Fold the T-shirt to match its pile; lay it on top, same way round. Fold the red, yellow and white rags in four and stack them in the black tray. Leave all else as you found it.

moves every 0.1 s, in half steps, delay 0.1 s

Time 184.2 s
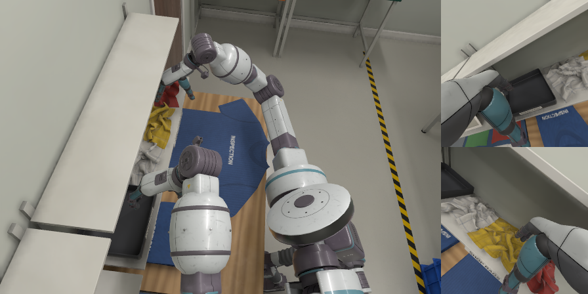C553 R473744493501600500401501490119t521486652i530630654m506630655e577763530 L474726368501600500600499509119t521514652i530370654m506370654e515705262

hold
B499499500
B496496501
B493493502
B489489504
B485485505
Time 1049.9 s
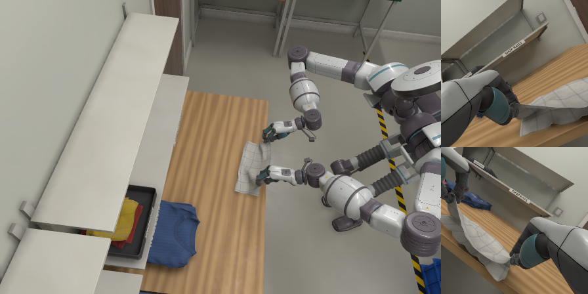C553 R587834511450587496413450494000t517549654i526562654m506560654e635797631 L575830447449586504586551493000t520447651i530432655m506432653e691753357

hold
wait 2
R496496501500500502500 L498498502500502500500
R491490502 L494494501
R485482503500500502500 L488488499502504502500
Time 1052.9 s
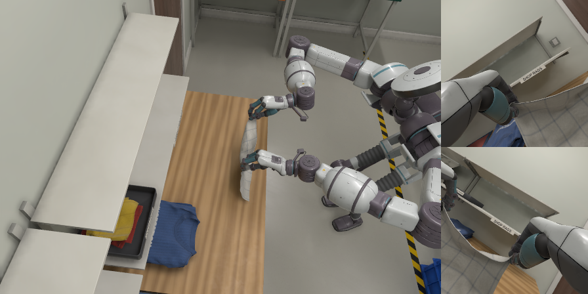C553 R560783505435576494424435493000t518550654i529561654m506560654e628776625 L551785438436576511575565487000t520447651i530432655m506432653e694738359

R482520500 L482518500
R475538501500500502500e502514502 L477536503500500502500
R473544502e503516503 L473546502499500504500
R475546503500500502500e503520503 L473548502
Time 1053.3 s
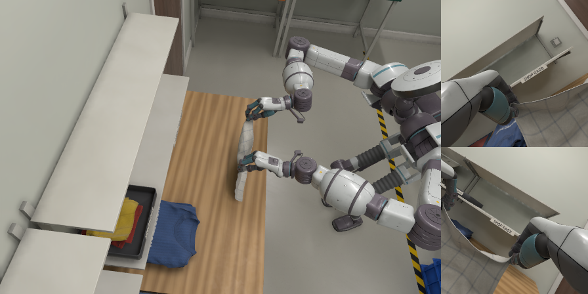C553 R556788505434575494426434493000t518550654i529561654m506560654e628779625 L547790438435575511574566487000t520447651i530432655m506432653e690745360

R477544503 L477544503502500502500
R479542503500500502500 L479544501
R481542502 L481540502502500502500
R483542502500500502500e502512500 L483542502e482534506
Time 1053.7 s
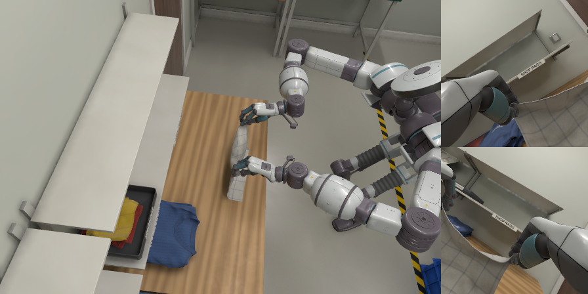C553 R551797506433574494426433493000t518550654i529561654m506560654e628784625 L542799439434574512573567488000t520447651i530432655m506432653e686754361

R483540502e503514503 L483542502500500502500e483530504
R485536503e504520501 L485538503500500502500e485532505
R489534502500500502500e504520501 L487532501e489530504
R491526502e502512500 L491526502e493524503
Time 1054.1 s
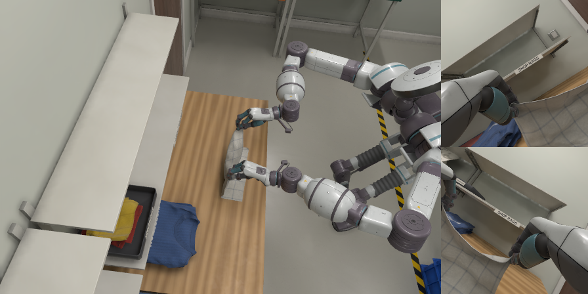C553 R547806506433574494427432493000t518550654i529561654m506560654e629787625 L538808439433574512573568488000t520447651i530432655m506432653e683760362

R496518501 L496516501500500502500e496518501
R498508500 Le495510503
L500500500
L500498500
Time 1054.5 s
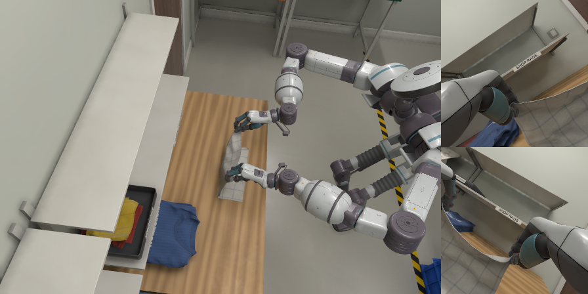C553 R546809506432573494427432493000t518550654i529561654m506560654e629787625 L537811439433573511572568488000t520447651i530432655m506432653e682762362

hold
hold
hold
hold
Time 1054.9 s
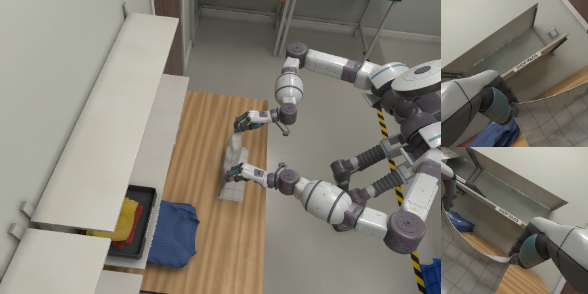C553 R547809506432573494427432493000t518550654i529561654m506560654e629788625 L537811439433573511572568487000t520447651i530432655m506432653e682762362

hold
hold
R491500502 L491500502
R483500504 L483502502
R474504508 L474504505
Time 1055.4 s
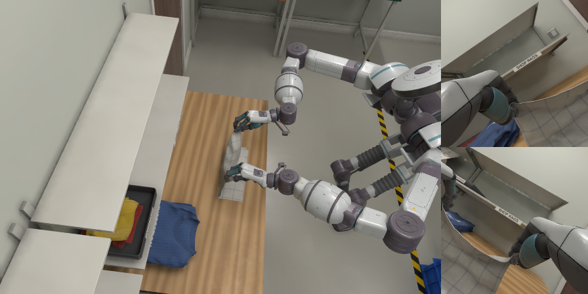C553 R545809507432573494427432493000t518550654i529561654m506560654e629788625 L536811440433573512572568487000t520447651i530432655m506432653e682763363

R469506511 L466506505
R466510513 L464508506
R466512513 L466510507e475506521
R474516508 L472512504e480510516
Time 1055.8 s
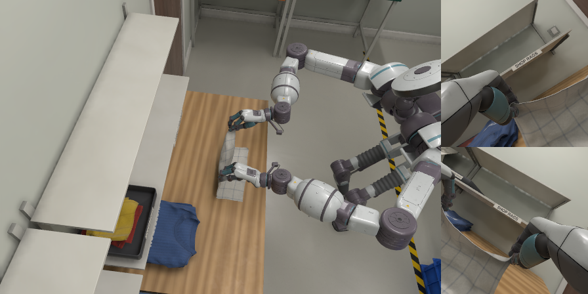C553 R539811509432573494427432493000t518550654i529561654m506560654e629788625 L529813441433573512572568487000t520447651i530432655m506432653e677764366

R480516506e500502500 L481516504e485512513
R489520504 L488522499
R493522503498500500500 L494524499500500500500
R498532502498500498500 L496532499500500498500
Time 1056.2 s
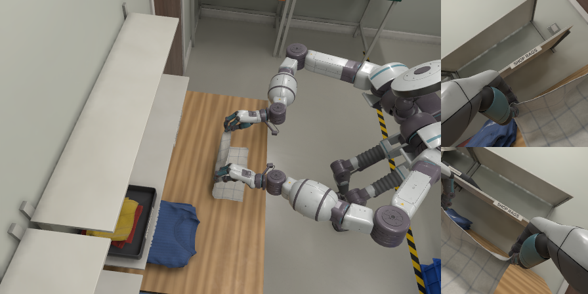C553 R535814510432573494427432493000t518550654i529561654m506560654e629789625 L525817441433573511572568487000t520447651i530432655m506432653e673766369

R498530502501500496500 L496528499500500498500
R504528499 L504528499499500496500
R513526499500500498500e502504502 L513524497
R525524497499500496500 L521522497498500498500
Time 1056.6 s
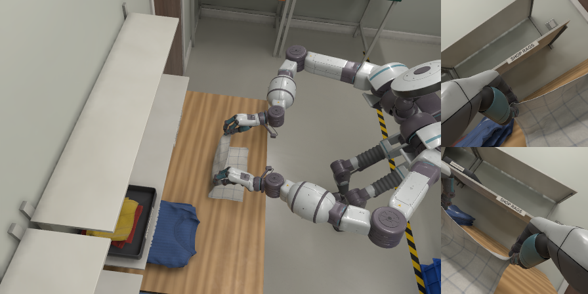C553 R536822510434575494425434493000t518550654i529561654m506560654e630792625 L526824441435575511574566487000t520447651i530432655m506432653e673770369

R531522497 L528522496499500496500e513498489
R536524494501500496500 L530520494e513494489
R536524496501500496500 L532520493501500496500e520496482
R534520495501500496500 L532520493499500494500
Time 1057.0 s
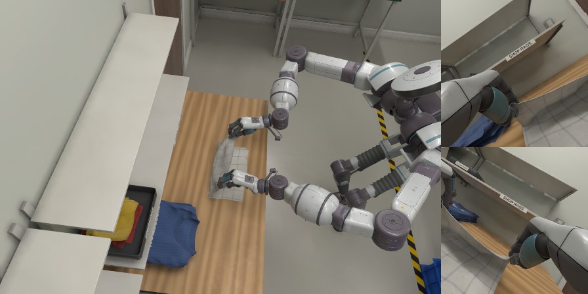C553 R543827509436577494424436493000t518550654i529561654m506560654e631794626 L533828440437577511575564487000t520447651i530432655m506432653e676770366

R532518495501500496500 L528516496
R530516496501500494500 L525512497499500496500
R528518496 L525518497
R526514495499500496500 L524514495499500496500
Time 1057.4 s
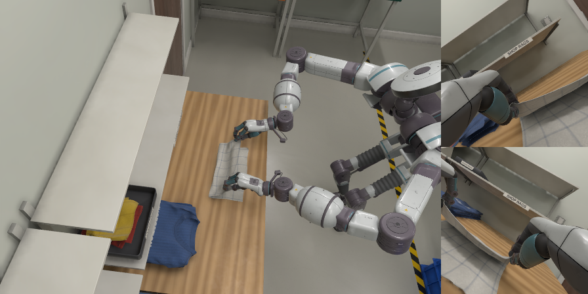C553 R550831509438579495422438492000t518550654i529562655m506560654e632796627 L538831439439578510577562487000t520447651i530432655m506432653e680770364

R524516495499500496500e500500500 L524516495499500494500
R523514497501500494500 L521510497
R523512497 L521510497499500496500
R521510497501500496500 L519510498499500496500
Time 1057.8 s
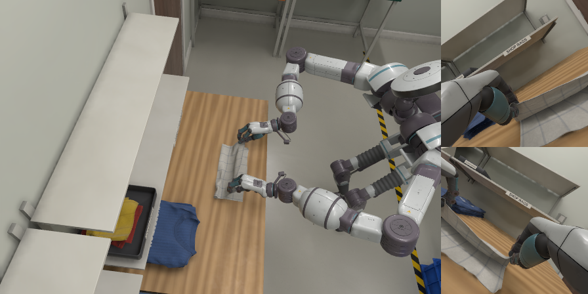C553 R555833508441580495420441492000t518550654i529562655m506560654e632796627 L543834438441580510579560487000t520447651i530432655m506432653e682770362

R519508496501500496500 L517506498499500496500e505486497
R515506497501500496500 L513506499e505486497
R509504498 L509502498500500498500
L504502499
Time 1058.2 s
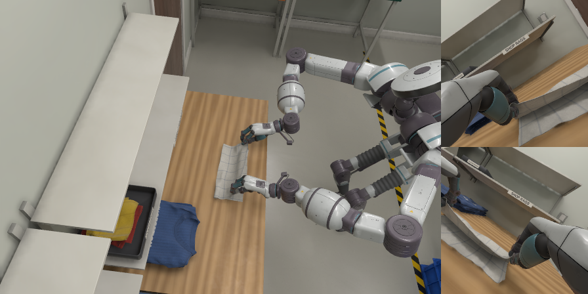C553 R559835507443582495419442492000t518550654i529562655m506560654e632797627 L546836438443582510580558486000t520447651i530432655m506432653e683768361

hold
R500500500
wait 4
R504502501 L502502500
R506504499 L504504499
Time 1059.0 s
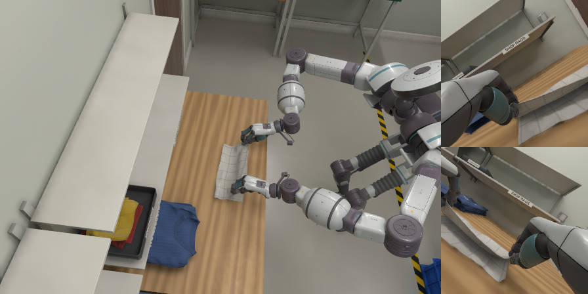C553 R559835507443582495419442492000t518550654i529562655m506560654e632797627 L547836438443582510581558486000t520447651i530432655m506432653e683767361

R509506498 L509506498
R511508498500500502500 L511506498500500502500
R513512499 L513508499
R513512499500500502500 L513510499502500502500
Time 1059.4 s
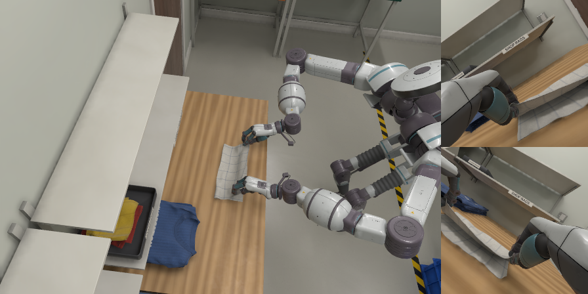C553 R561837507442581495419442492000t518550654i529562655m506560654e632799627 L549837437443581510580558486000t520447651i530432655m506432653e685769360

R511512498 L510510500
R511514498 L509512498
R511514498 L507512497
R509512498e498502498 L507512497
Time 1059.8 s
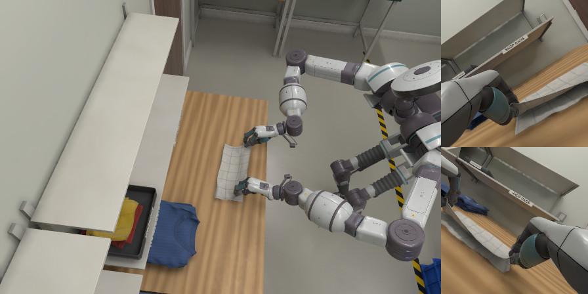C553 R563839507442581495419441492000t518550654i529562655m506560654e633801627 L551839437442581510580559487000t520447651i530432655m506432653e687772359

R506510499e498500498 L506510499
R504508499e499502496 L504508499
R502508498 L502506500
R500506500 L502504500i499516493
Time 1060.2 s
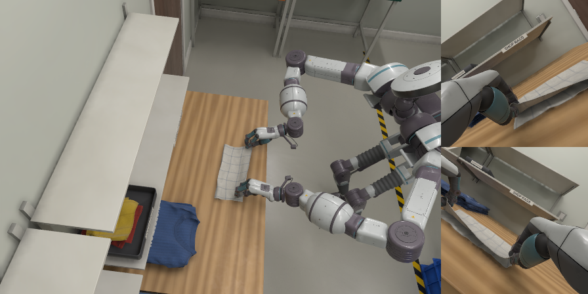C553 R565842506441581495419441492000t518550654i529562655m506560654e633801626 L552841437442581510580559487000t520447651i530432655m506432653e687774358

R500502500t505520493i500492497m500497498 Lt503489496i500512495m500502499
Rt504511497i500495498m500500499 L500498500t502500500i500503498m500499500
R502496500t503500499i501503499m500506500 Lt501509503i501496500m500495502
Rt503502500i501501500m500503501 L500498500m500496502
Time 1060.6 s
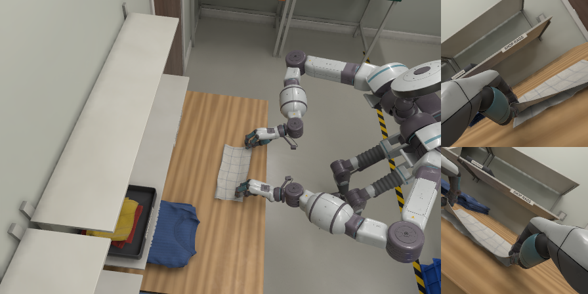C553 R565842506442581495419441492000t518550654i529563655m506562654e633801626 L552842437442581510580559487000t520448651i530431654m506432653e688774358

R500498500t504499499i501504499m500505500 L500498500t501512502i500493500m500493501
R500498500t504500499m500502500 L500496500t500504500i500497500m500498500
Rt504496499i500505499m500505500 Lt500504500i500496500m500496500
R500498500t503498499i500503499m500502500 L502498500t500501500i500499500m500499500
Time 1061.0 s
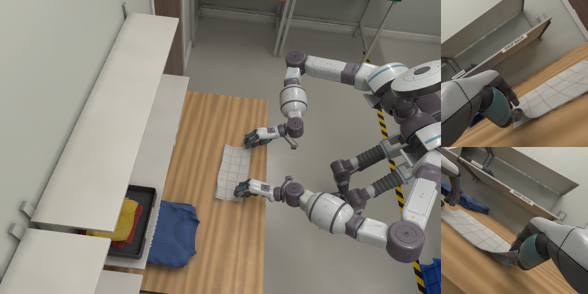C553 R565841506442581495419441492000t521549653i530568654m506567654e633801626 L552841437442581510580559487013t521459653i530426654m506426654e688773358

R500498500t501495500i500505500m500505500 L502498502t500504500i500496500m500495500
R500496500t499497500i500503500 L500498500t500502500i500499500m500499500
Rt498494501i500505501m500506500 L500498500t500504500i500496500m500496500
R500498500t499497501i500502501 L500498500t500502500i500498500m500499500
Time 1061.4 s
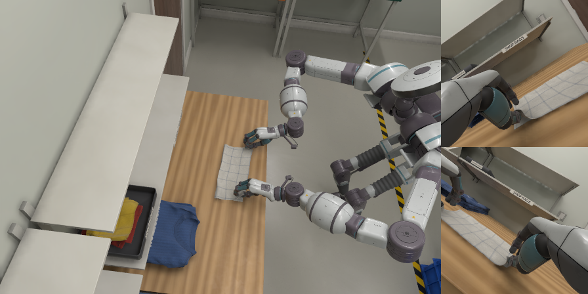C553 R565841506442581495419441492007t523544653i530573654m506572654e633801626 L552841437442581510580559487019t521462653i530423654m506422654e688773358

R500498500t499494500i500505500m500506500 L500498500t500505500i500495500m500495500
Rt500492500i500507500m500507500 L500498500t500507500i500493500m500493500
R500498500t500490500i500510500m500510500
Rt500499500i500501500m500501500 Lt500501500i500499500m500499500
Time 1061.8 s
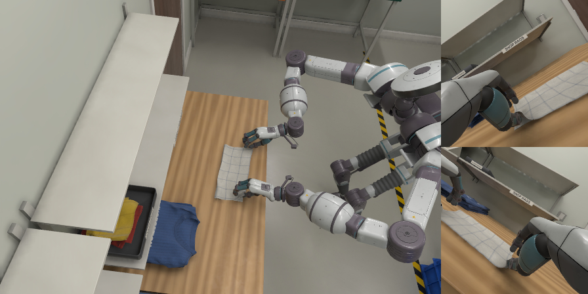C553 R565841506442581495419441492022t521537653i530579654m506579654e633801627 L552840437442581510580559487031t521468653i530416654m506416654e688773358

R506500499t500499500i500501500m500501500 L506500499t500502500i500498500m500498500
R515500497t500499500i500501500m500501500 L511500498e505494497
R521500497t500494500i500506500m500506500 L517500496
R528498496t500498500i500501500m500501500 L524498495m500499500
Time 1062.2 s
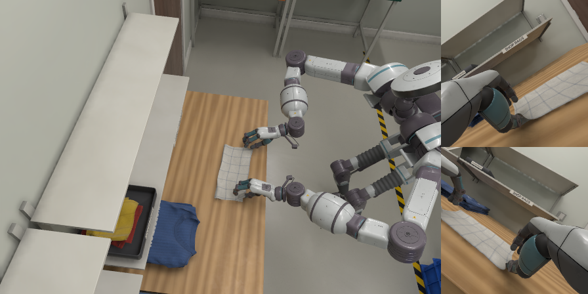C553 R567840506442581494419441492028t521534653i530583654m506583654e633801627 L554840437442581510580559487036t521470653i530414654m506414654e689772357

R530498496t500496500i500503500m500503500 L530500494t501502500i500498500m500498500
R530498494t500498500e498502498 L530498496
R526498495t500496500i500504500m500505500e497498495 L528498496t500502500m500498500
R521496497t500499500i500501500m500501500e497498495 L528498496t500502500i500499500
